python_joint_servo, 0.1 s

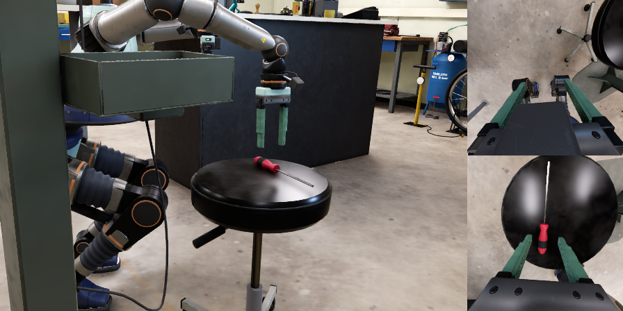R joints -57 131 36 83 113 -68 -95, 490 -391 641, 1 -6 -100, -91 -42 1, 55. L joints 96 4 -76 96 -82 103 -86, 345 -44 748, 0 0 -100, 0 -100 0, 80. Torso joints 45. Camera 249 -1493 932, 12 95 -28, 99 -12 4
right.servo_j([-0.987, 2.291, 0.626, 1.452, 1.968, -1.179, -1.653])
right.gripper.move(0.055)
left.servo_j([1.677, 0.069, -1.332, 1.677, -1.437, 1.803, -1.505])
left.gripper.move(0.080)
torso.move(0.045)

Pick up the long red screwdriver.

right.servo_j([-1.001, 2.295, 0.627, 1.443, 1.969, -1.171, -1.653])
